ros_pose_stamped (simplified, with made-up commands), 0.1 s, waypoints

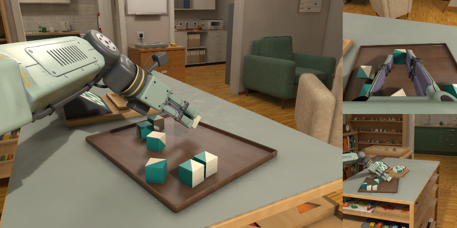R 736 -13 68, 78 16 -60, 21 -98 0, 31. Base. Camera 473 -538 272, 38 86 -33, 91 -41 -2
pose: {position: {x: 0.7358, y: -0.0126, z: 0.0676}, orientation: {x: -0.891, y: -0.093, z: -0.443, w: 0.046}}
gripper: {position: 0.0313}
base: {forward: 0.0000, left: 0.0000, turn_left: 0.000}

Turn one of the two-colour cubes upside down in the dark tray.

pose: {position: {x: 0.7345, y: -0.0260, z: 0.0576}, orientation: {x: -0.869, y: -0.085, z: -0.485, w: 0.052}}
gripper: {position: 0.0277}
base: {forward: -0.0005, left: -0.0003, turn_left: 0.000}
